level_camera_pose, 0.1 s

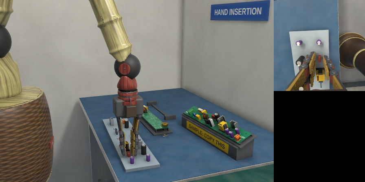R -35 428 876, -1 100 0, -96 -1 -26, 21. Base. Camera 466, 0 25 97, 100 2 0
R491607469499600500404499474021 B500500500

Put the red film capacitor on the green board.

R491608469499600500404499473000
